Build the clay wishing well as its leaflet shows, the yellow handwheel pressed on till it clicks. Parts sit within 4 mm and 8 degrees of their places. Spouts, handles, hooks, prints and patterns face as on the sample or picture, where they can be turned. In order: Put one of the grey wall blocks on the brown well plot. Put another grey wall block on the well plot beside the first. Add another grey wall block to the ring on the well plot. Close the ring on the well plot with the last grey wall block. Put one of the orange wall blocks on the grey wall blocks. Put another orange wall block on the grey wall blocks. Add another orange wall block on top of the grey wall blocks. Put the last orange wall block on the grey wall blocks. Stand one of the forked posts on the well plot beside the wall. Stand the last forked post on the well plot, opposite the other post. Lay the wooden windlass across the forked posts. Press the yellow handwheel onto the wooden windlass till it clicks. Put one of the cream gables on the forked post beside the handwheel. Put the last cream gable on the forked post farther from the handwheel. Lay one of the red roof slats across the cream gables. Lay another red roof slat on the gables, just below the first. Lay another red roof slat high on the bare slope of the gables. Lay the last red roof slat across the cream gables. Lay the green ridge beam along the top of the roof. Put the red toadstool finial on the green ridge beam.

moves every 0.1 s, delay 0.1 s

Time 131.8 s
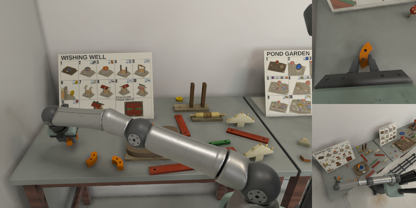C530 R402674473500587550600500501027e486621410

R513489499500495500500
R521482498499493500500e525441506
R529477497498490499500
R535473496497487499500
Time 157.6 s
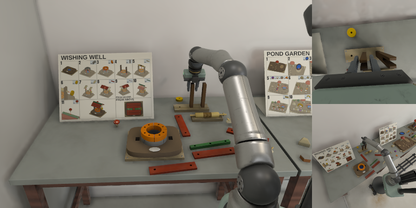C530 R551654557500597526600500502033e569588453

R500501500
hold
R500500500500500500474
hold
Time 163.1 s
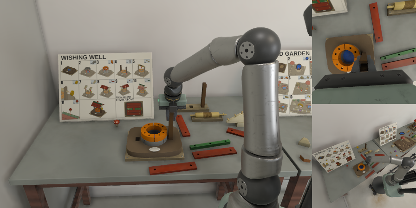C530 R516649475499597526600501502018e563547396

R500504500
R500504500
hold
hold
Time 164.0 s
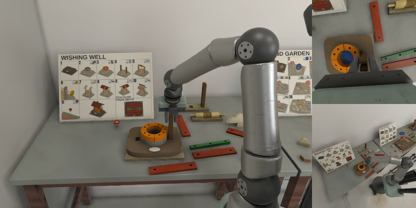C530 R516651475499597526600501502029e562548397

R500496499
R500491499
R500482498
R500473496
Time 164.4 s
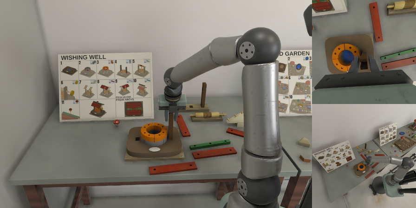C530 R516648475499597526600501502029e563547396

R500467495
R500467497
R503472503500500500505
R508481511
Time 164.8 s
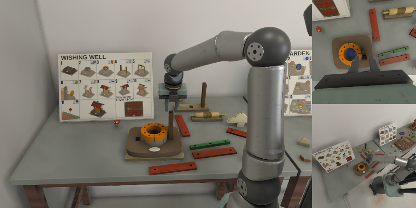C530 R516634473499596526600501502029e565546389

R514490522499500500500
R520495534498500500500
R525498542498500500500e503506530
R527500544498500500500
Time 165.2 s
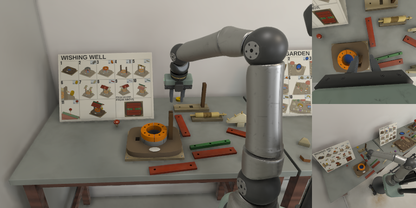C530 R523630485499597524600501502034e565546392

R527500545498500500500
R526500545
R527501545499500499500
R528501544498500499500
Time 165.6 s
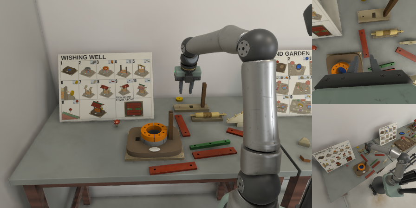C530 R536630505499598521600501502034e567551408

R527501545498500500500
R527502545
R527504544499500500500e510525539
R527506544498500500500
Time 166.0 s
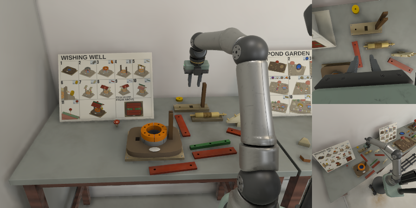C530 R548630524499598519600501502034e569559424

R527508545
R525509544499500500500
R525509542499500500500
R523509539499500500500
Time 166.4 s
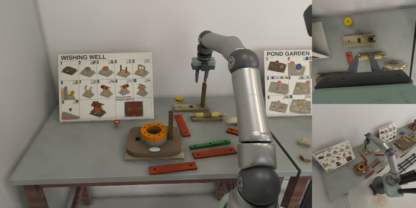C530 R560634544499599515600501502034e573574443

R517507530
R511505520500500499500
R506501510
hold
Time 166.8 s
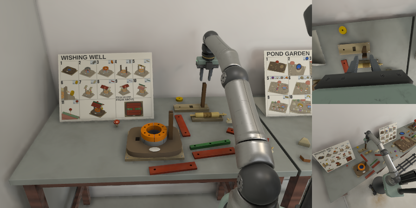C530 R567637555499599514600500502034e573595457

hold
R500500500
hold
R500503500
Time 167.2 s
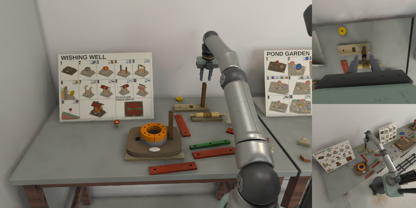C530 R568637555500599514600500502034e573597459

R500508500
R500516501
R500524502
R499528502
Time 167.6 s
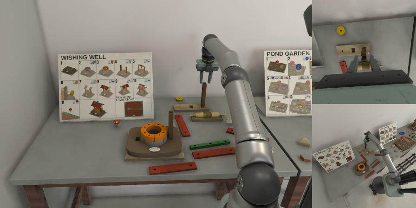C530 R568642556500599514600500502034e573595458

R499528502
R500523502
R501516501
R500508500
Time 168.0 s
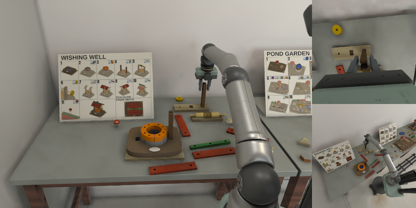C530 R568654557500599514600500502034e574596458

R500503500
hold
R500500500499500500474
hold
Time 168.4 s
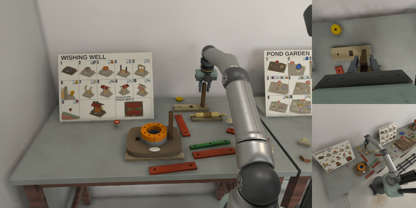C530 R568655557500599514600500502034e574596458

hold
hold
R500499500
R500495500
R500490500
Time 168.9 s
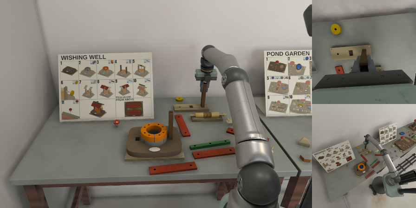C530 R568655557500599513600500502018e574596458

R500483500
R500479500
R500482500
R500488500
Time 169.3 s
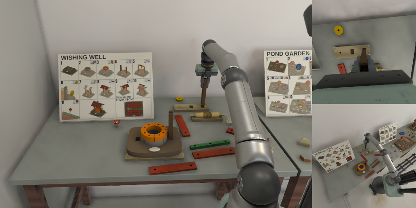C530 R568647557500599514600500502018e574597459

R500494500
hold
hold
R495497499
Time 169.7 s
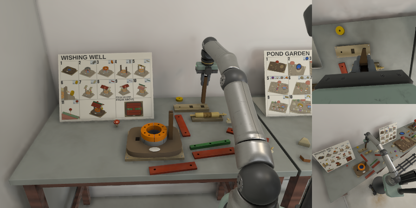C530 R568645557500599513600500502018e573598459

R488494496
R477489492
R468483489
R460480486
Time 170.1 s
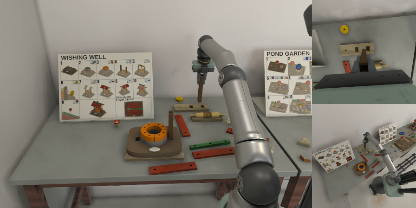C530 R560641554500599514600500502018e571594457

R456478485
R455477485
R455479484
R455480481
